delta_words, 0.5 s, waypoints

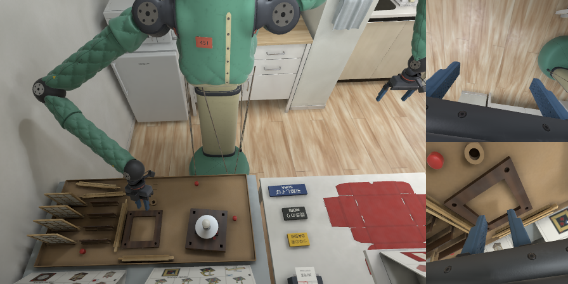R -353 1028 366, 0 91 -41, 95 -13 -28, 33. L 838 830 819, 0 100 0, -100 0 2, 110. Base. Camera 1146, -3 82 57, 100 3 0

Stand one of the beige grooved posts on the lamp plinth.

R left 129 down 50 away 36 tipnear 11 ccw 17 tipleft 9 open 1 L right 0
